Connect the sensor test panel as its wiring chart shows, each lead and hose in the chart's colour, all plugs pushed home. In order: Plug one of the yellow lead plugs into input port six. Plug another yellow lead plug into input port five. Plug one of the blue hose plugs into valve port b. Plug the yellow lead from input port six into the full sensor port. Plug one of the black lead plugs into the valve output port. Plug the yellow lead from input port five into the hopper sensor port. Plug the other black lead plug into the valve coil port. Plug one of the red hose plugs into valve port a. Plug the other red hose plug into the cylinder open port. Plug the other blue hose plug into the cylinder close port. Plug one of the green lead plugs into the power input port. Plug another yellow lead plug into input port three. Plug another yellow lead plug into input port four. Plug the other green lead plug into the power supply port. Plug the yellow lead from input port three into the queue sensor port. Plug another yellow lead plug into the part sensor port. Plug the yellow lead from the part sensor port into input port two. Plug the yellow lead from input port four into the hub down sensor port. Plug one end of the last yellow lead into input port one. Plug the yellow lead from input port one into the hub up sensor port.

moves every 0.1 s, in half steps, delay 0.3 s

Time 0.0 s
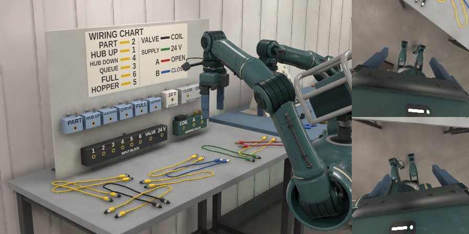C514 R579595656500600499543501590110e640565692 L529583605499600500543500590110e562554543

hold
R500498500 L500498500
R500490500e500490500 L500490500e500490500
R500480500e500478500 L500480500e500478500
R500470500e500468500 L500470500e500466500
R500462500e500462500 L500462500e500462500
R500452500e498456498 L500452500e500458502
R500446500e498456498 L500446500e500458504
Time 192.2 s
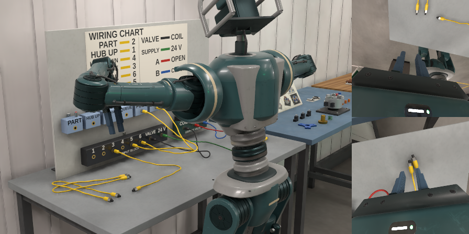C514 R604659811517597520578500438027e634570747 L452605626519597483567500574027e444558561

R491538491
R500532498
R500524500
R502516500
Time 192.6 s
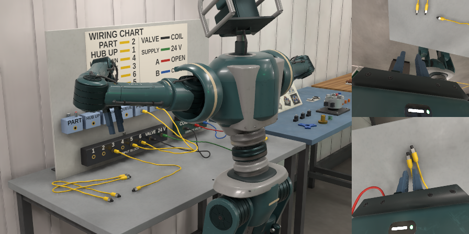C514 R600666807517596520578499437011e631572749 L452605626519597483567500574027e444558561

R502510500
R500504500
hold
hold
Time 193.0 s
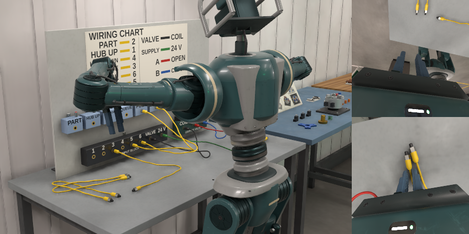C514 R601670807517596520578500437011e629573750 L452605626519597483568500574027e444558561

R500500500500500502525
R502498502500500502515
R507498509500500500500
R512498516
R516498520
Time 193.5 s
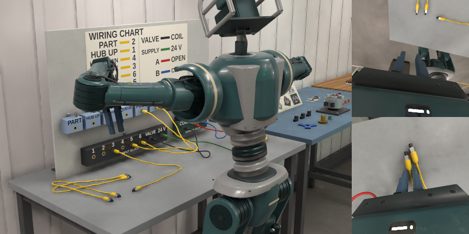C514 R601670807516597520578500437022e630573750 L452605626519597483568500574027e444558561

R516500520e493496505
R511500511
hold
R502500500
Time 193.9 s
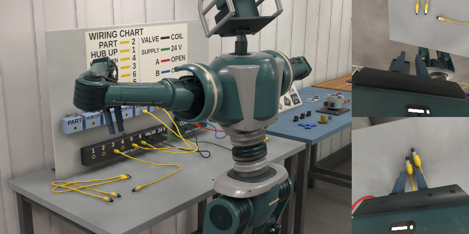C514 R603669810516597520578500437026e629573750 L452605626519597483567500574027e444557561

hold
hold
hold
hold
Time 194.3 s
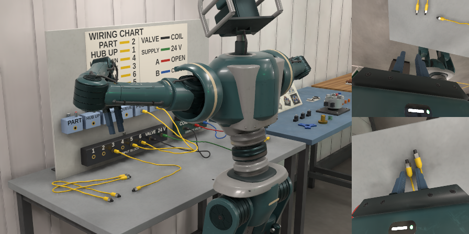C514 R604670811516597520578500437026e629572750 L452605626519597483568500574027e444557561

hold
hold
R502500500
hold
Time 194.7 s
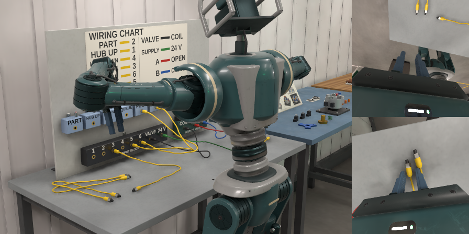C514 R604670811516597520578500437026e629572750 L452605626519597483567500574027e444557561

hold
hold
R499502508500496500500
R500504514500492500474
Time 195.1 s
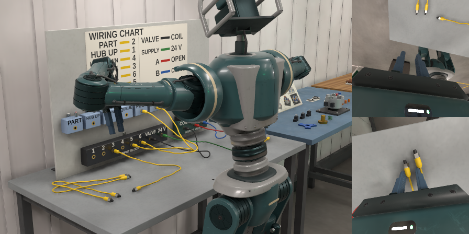C514 R604670811516597520578500437026e629572750 L452605626519597483567500574027e444557561

R499504512
hold
R502502500
hold
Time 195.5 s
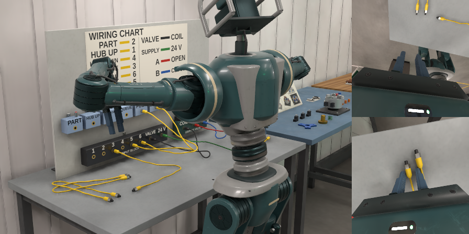C514 R604670813515597521580500440020e628573751 L452605626519597483567500574027e444557561

hold
hold
hold
R500474498
R495444489
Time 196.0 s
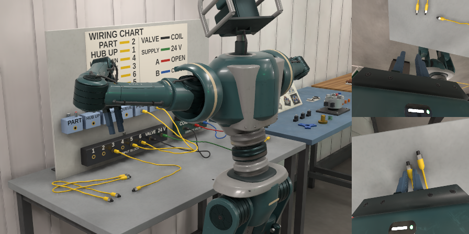C514 R604670813515597521580500440012e628573751 L452605626519597483567500574027e444557561

R476426461500508500500
R458432427500516500500
R443448403500522500500
R434464391500522500500
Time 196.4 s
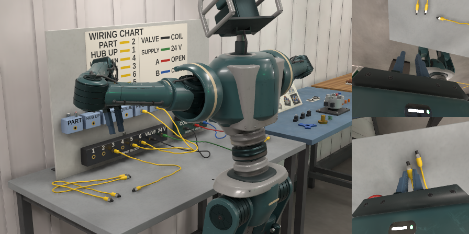C514 R603661809516597520579500439012e633570748 L452605627519597483568500574027e444557561

R429470389498518500500
R424470394498512500500
R418468397498502500500
R413466403498494500500
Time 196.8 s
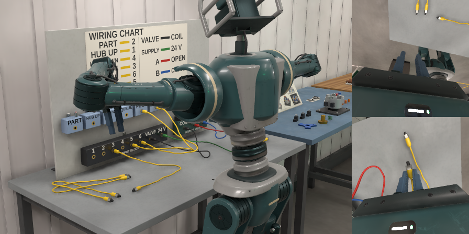C514 R589651788519596519569500428012e638569744 L452605627519597483567500574027e444557561

R409462404498490500500
R408462406498488500500e437496541 Le500502500
R408460406498484502500e424490543 Le502492498
R412456409500480502500
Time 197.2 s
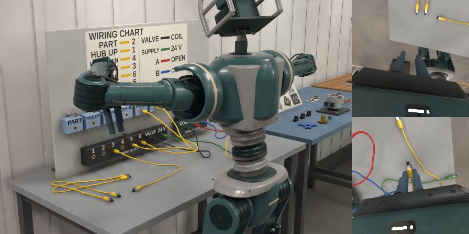C514 R571644768519596519571500430012e632569749 L452605627519597483568500574027e444557561

R416452409498474500500
R416448407498470500500
R416448409498466500500
R416446407500464500500e371472519
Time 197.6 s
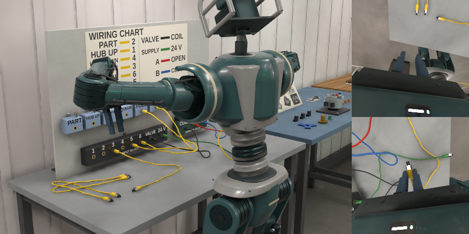C514 R553635749515597521581500441012e614567758 L452605627519597483568500574027e444556561

R418446410500462500500e370464509
R416448407498460500500e368464496
R412456407498458500500e363472482
R411464405498454500500e365474468
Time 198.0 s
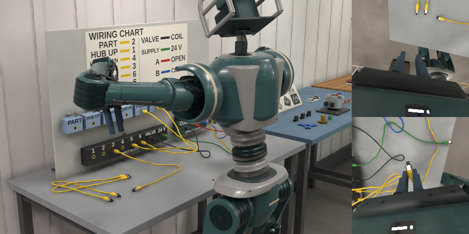C514 R535623730510596525593500464012e588562762 L452605627519597483568500574027e444557561

R409470404498450502500
R406474408498448502500
R399484415500446502500
R392498429500444502500
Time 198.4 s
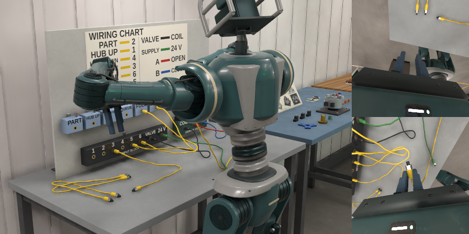C514 R516615711502597526600499496012e559556756 L452605626519597483568500574027e444556561

R389524471498450502500
R389548517498456502500
R397564552500464502500
R405572567500470502500
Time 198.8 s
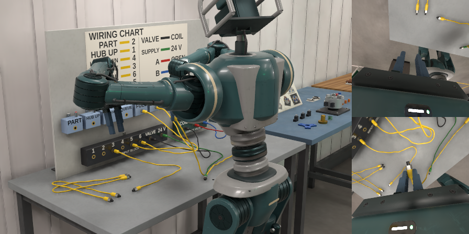C514 R494614697492597524594499534012e540556745 L452605626519597483568500574027e444556561

R409574574500472502500
R410574576500472502500
R412574576502472502500
R415574574502474502500
